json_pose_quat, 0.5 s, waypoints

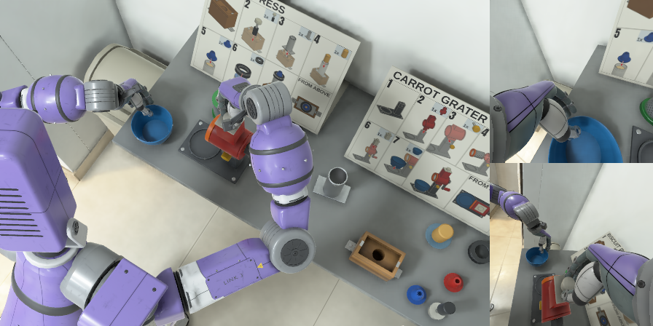R 495 -120 280, -16 5 -99, 56 83 -5, 20, tips 15 23 124, 24 59 125, 7 58 125, -10 43 56. L 489 148 48, 8 -46 -89, -67 -68 29, 26, tips 15 -26 124, 23 -67 125, 6 -67 125, -10 -41 66. Base. Camera 85 -427 1369, 29 19 -94, 52 -85 -1
{"right": {"position": [0.495, -0.120, 0.280], "rotation": [0.084, -0.293, -0.952, 0.002], "gripper": 0.020, "thumb": [0.015, 0.023, 0.124], "index": [0.024, 0.059, 0.125], "middle": [0.007, 0.058, 0.125], "ring": [-0.010, 0.043, 0.056]}, "left": {"position": [0.489, 0.148, 0.048], "rotation": [0.207, 0.908, -0.343, 0.120], "gripper": 0.026, "thumb": [0.015, -0.026, 0.124], "index": [0.023, -0.067, 0.125], "middle": [0.006, -0.067, 0.125], "ring": [-0.010, -0.041, 0.066]}, "base": [0.000, 0.000, 0.000]}

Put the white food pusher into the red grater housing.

{"right": {"gripper": 0.006, "thumb": [0.016, 0.027, 0.124], "index": [0.023, 0.057, 0.125], "middle": [0.006, 0.056, 0.125], "ring": [-0.010, 0.042, 0.057]}, "left": {"gripper": 0.019, "thumb": [0.015, -0.030, 0.124], "index": [0.023, -0.063, 0.125], "middle": [0.006, -0.062, 0.125]}}
